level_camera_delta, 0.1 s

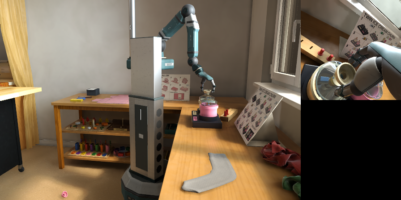R 414 254 1691, 3 100 3, 79 0 -62, 67, tips 16 5 125, 21 87 126, 4 86 126. Base. Camera 1224, 0 19 98, 100 1 0

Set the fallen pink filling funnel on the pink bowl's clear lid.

R500500500500500500508t499498500i500504500m500507500 B500500500
